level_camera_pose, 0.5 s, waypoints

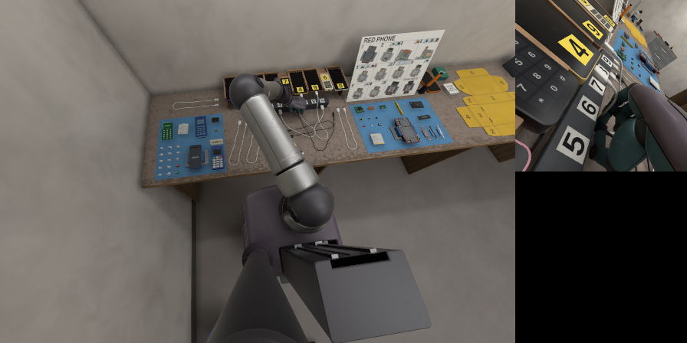R 226 777 658, 20 98 -2, 97 -19 16, 3, tips 18 33 106, 18 58 109, 7 45 62, -10 43 56, -22 42 51. Base. Camera 794, 0 93 36, 100 0 0
R557694414520598498597481516003t500500500i500500500m500500500r500500500l500500500 B500500500

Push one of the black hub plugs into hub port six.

R556694415520598499597481516000t500501499i500499497m500499506r500497506l501497503
